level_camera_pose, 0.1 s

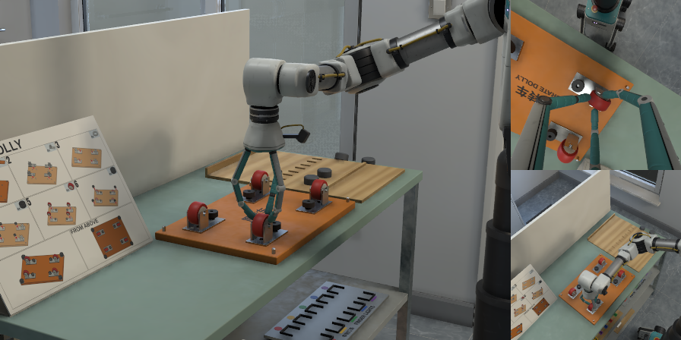R 21 561 1630, 0 100 0, -48 0 -88, 30, tips 0 -18 197, 21 9 199, -21 9 199. Base. Camera 636, 0 27 96, 100 0 0
R505640657500600500452500412030t500500500i500500500m500500500 B500500500

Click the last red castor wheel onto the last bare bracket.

R505640657500600500452500412035t500495501i500502500m499503500
